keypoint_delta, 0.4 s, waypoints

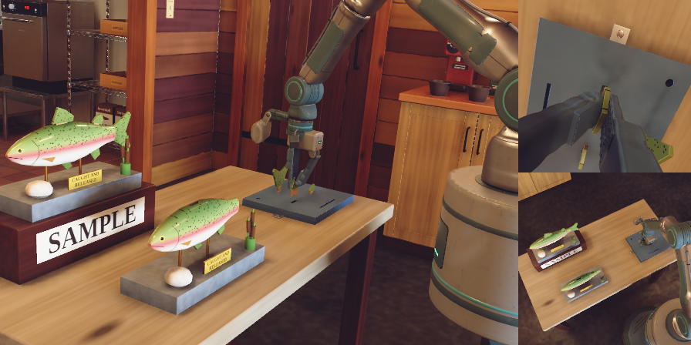R 130 477 1594, -1 100 1, -86 -1 51, 5. Base. Camera 547, 2 27 96, 100 -8 0

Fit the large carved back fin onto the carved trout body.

R444438362487500517495498512 B500500500
